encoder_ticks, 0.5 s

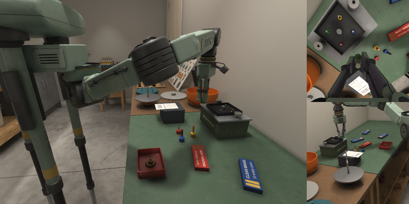R joints 49 110 -79 97 -68 98 96, 719 27 160, -1 0 -100, -71 -71 0, 20. Torso joints 615. Base. Camera 431 -610 382, 9 93 -35, 99 -10 -2
2603,3300,1148,3147,1271,3164,3142,20,615,0,0,2048

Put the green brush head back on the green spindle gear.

2421,3303,1089,2829,1220,3213,3000,0,616,0,0,2048
